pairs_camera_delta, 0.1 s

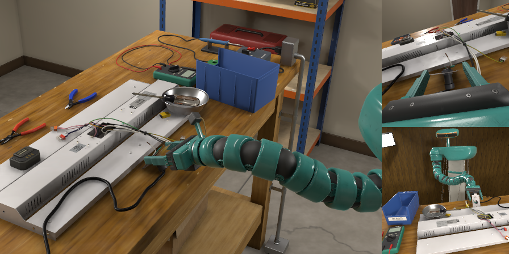R -80 67 1405, -77 5 63, 57 -39 73, 78. Camera 808, 3 -87 -49

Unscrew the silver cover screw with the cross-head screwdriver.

position x=+0 y=+0 z=+0 grip=-5
